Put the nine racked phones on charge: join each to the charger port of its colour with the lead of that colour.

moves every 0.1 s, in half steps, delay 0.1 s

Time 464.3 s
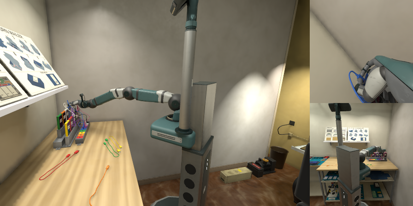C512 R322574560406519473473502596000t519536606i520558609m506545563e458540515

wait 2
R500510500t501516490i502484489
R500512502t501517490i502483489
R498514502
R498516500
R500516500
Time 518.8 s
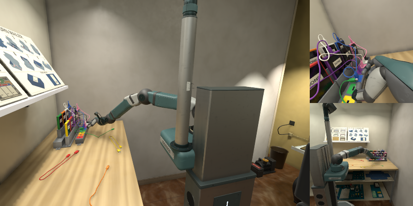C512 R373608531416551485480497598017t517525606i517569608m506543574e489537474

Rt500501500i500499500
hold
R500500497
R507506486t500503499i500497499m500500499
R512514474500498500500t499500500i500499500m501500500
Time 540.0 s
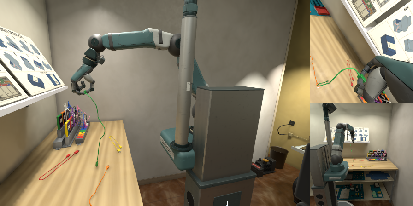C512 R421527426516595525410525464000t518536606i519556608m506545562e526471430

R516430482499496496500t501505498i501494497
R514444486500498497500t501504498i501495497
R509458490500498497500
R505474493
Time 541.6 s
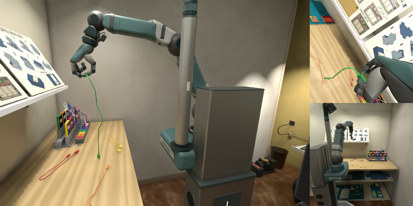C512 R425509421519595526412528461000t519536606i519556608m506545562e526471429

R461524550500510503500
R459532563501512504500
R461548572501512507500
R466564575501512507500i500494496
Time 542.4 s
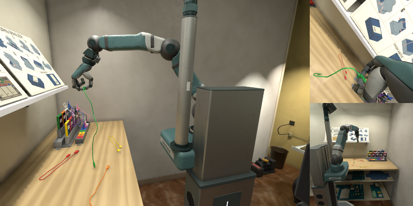C512 R411529446516596524406522475000t518536606i519556608m506545562e517476436

R484586568504506505500t501510495i502490493
R485586567505504503500
R487586566505502503500i502489493
R486586564505502503500
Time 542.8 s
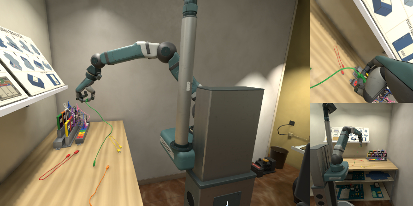C512 R407548461514595526404520479000t519536606i519556608m506545562e513479440

R488588564504502502500
R488588564506502501500
R490590560
R492590559504500499500
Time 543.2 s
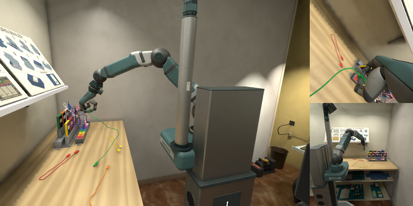C512 R404569476514594530404520482000t519536606i519556608m506545562e504488448

R492590559503500497500
R492592559505500496500
R495592556
R498590557503500497500
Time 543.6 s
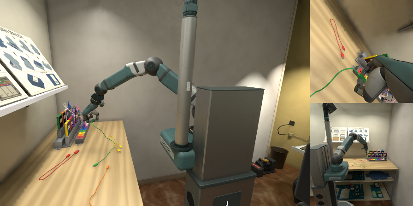C512 R402590489516593532404523483000t519536606i519556608m506545562e496499455

R497584552503500497500
R497580549503498497500
R499574545503500497500
R500566544502500496500
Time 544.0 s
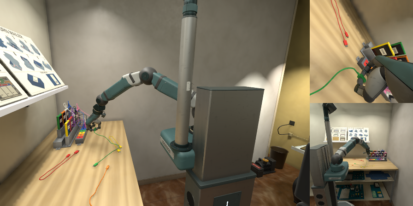C512 R401608500519592535405526483000t519536606i519556608m506545562e491512461

R499562540t500507498i501492495
R499558537502500499500t500504499i501494496
R500548534502502499500
R497536531
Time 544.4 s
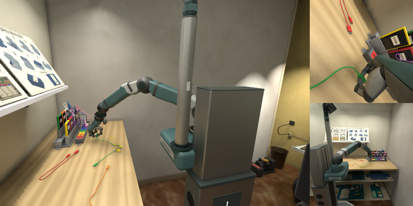C512 R401619507521591535405528484000t518536607i519556608m506545562e488521465

R495526528500502500500
R495518525500504500500
R497510515
R499504506
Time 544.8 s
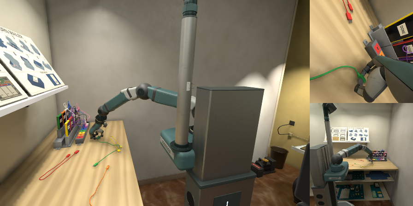C512 R400626514522591535405529486000t518536607i519556607m506545562e487531468

Rt500506497i501494496
Rt500507497i501493496
Rt501508496i502492495
Rt501510496i502491495
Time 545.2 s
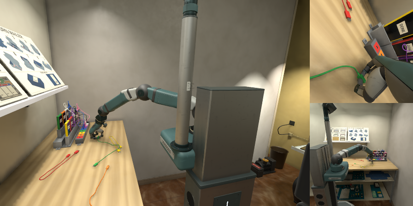C512 R400626514522591535405528486000t518535607i519555607m506545562e487531468

Rt501511495i502491494
Ri502490494
hold
hold
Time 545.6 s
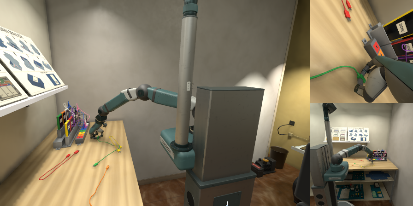C512 R400626514522591535405528486000t518536607i520555607m506545562e487531468

hold
hold
R504508499t501506497i497493495
R503506500t500501500i499500500
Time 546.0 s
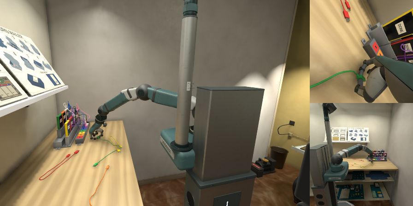C512 R400625514522591535405528487000t517536607i524554607m506545562e487531468

Rt501498500i501502500
Rt501496501i503504500
Rt500493500i502511501m500499502
R504506499t499489500i499517501m500499507
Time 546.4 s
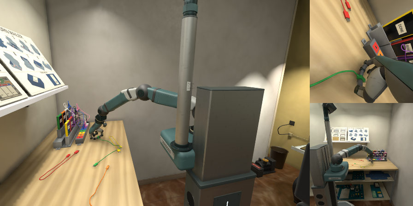C512 R400625514522591535405528486002t518532608i524555606m506545562e487531468

Rt499492500i494519502m500498507
Rt500497499i492517501m500499507
Rt500501499i492512501m500500506
R503502503i493507501
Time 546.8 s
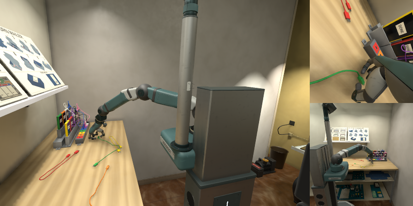C512 R400625513522591535405528486018t517524607i519570606m506543569e487531468

R503488503i495504502m500501503
R503474503500500500500i495502502
R501468502505498509500i498496501
R502472499510498518500i501493500
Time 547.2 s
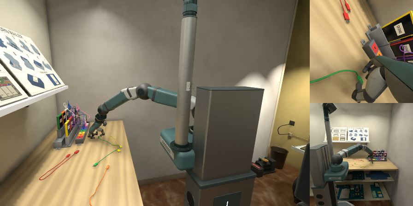C512 R400622514521591535405527486020t517525606i516577609m506544574e488526467

R502484499515496527500i501493499
R502492499520496533500i501495499
R503494497518498532500
R502494496515498527500
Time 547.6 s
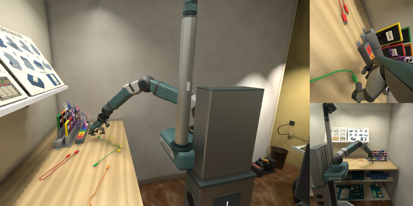C512 R399619514501589546401509486016t517525606i517569608m506544574e491515466

hold
R500500500504500505500
R500500503501500502500
hold
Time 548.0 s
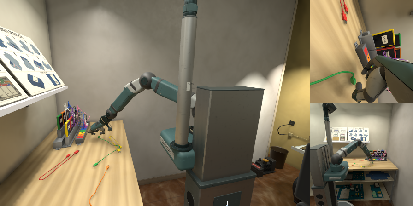C512 R399618514492586551401500485016t517525606i517569608m506544574e492514465

R500500500
hold
hold
hold
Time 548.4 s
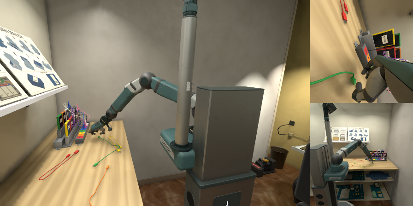C512 R399618514492586551401500485016t517525606i517569608m506544574e492514465

hold
hold
hold
hold
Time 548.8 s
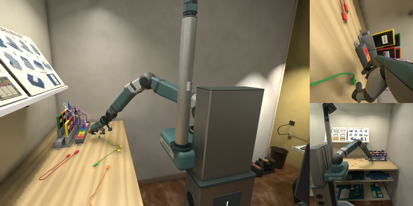C512 R399618514492586551401500485016t517525606i517569608m506544574e492514465

hold
hold
hold
hold
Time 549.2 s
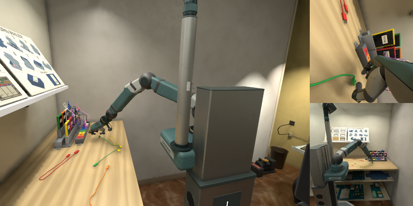C512 R399618514492586551401500485016t517525606i517569608m506544574e492514465

hold
hold
hold
hold
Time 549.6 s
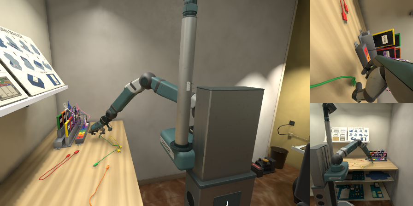C512 R399618514492586551401500485016t517525606i517569608m506544574e492514465

hold
hold
hold
hold
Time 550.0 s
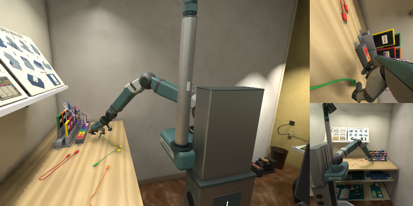C512 R399618514492586551401500485016t517525606i517569608m506544574e492514465

hold
hold
hold
hold
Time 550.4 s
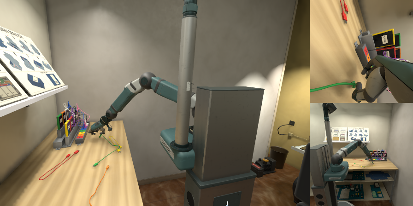C512 R399618514492586551401500485016t517525606i517569608m506544574e492514465

hold
hold
hold
hold
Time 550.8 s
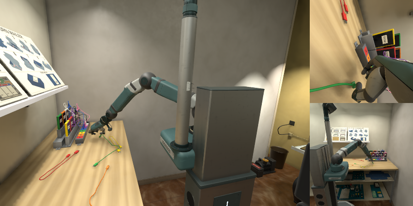C512 R399618514492586551401500485016t517525606i517569608m506544574e492514465

hold
hold
hold
hold
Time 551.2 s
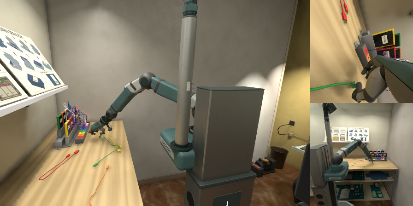C512 R399618514492586551401500485016t517525606i517569608m506544574e492514465

hold
hold
hold
R498488507
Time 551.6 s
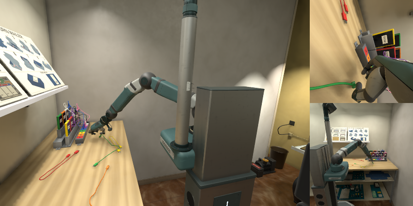C512 R399618514492586551401500485016t517525606i517569608m506544574e492514465

R497474513500502500500
R499462508
R500458500
R502456496
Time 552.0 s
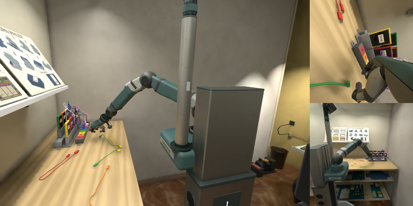C512 R399613516493586551401500486016t517525606i517569608m506544574e493512465

R502460496
R502476499
R500492500
hold
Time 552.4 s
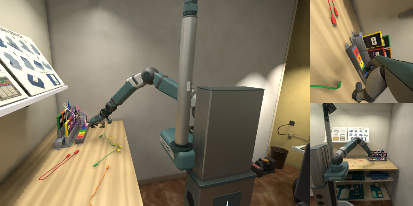C512 R399605515493586551401500486016t517525606i517569608m506544574e495507464

hold
hold
hold
hold
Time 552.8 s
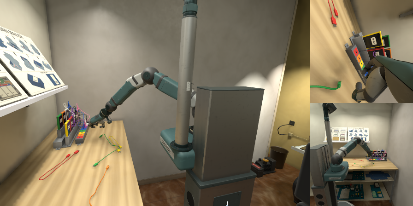C512 R399606515493586551401500486016t517525606i517569608m506544574e495507464

R503498472502494499500
R503496441503490500500
R506492417503486500500
R509492401503484500500
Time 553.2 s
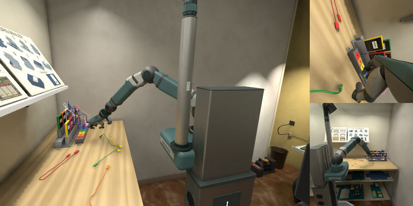C512 R399605507490585551402500481016t517525606i517569608m506544574e496503459

R514492395503482500500
R517494395503482500500
R520494395503482500500
R524492394503482500500
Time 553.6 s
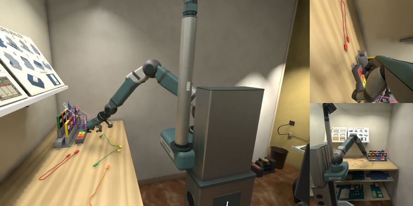C512 R402604484483584552405500468016t517525606i517569608m506544574e498495450

R530492395504480502500
R532492395504480502500
R535492398503480500500
R539492400501480502500
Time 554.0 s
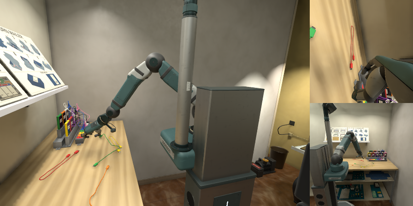C512 R408602462474582551411500454016t517525606i517569608m506544574e503488441

R545492400501480502500
R550492404503480500500
R553492407504480502500
R554492411503480503500
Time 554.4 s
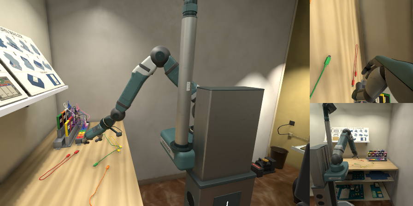C512 R417600444466581549418500443016t517525606i517569608m506544574e507483435

R547494425501482502500
R538496442503486500500
R521498469500492500500
R508500488
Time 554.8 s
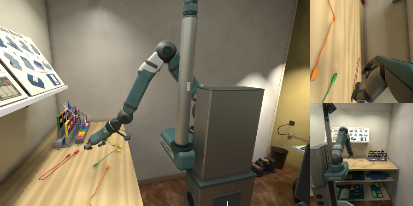C512 R426599428459579546426500432016t517525606i517569608m506544574e512479429

R500500497
R499500498500500500500
hold
hold
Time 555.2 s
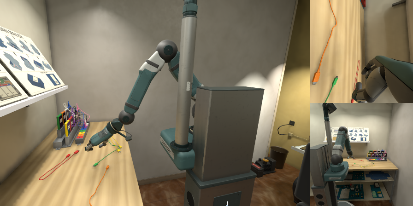C512 R427599427458579545427500432016t517525606i517569608m506544574e513479428

B502500500
B509500500
B520500500
B531500500
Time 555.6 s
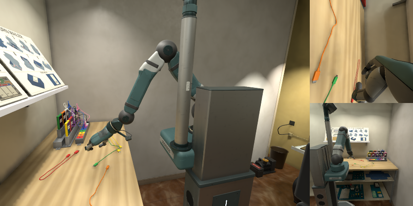C512 R426599430458579545427500432016t517525606i517569608m506544574e512479432

B541500500
B549500500
B556500500
B561500500
